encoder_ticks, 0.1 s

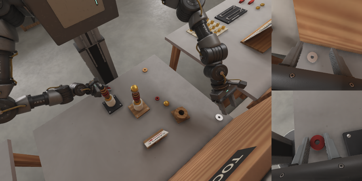R joints 47 41 -117 116 -6 -19 -145, 248 -77 30, -2 71 -71, 100 3 0, 31. L joints 72 25 -107 44 -20 -13 -69, 805 340 122, 71 1 -71, 2 -100 0, 59. Torso joints 808. Base. Camera 788 -123 756, -48 22 -85, 57 81 -11
2586,2518,717,3372,1985,1827,394,31,2869,2333,826,2551,1826,1905,1268,59,808,0,0,2048

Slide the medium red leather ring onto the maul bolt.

2670,2577,698,3444,1920,1862,410,0,2870,2334,827,2553,1825,1903,1268,59,808,0,0,2048
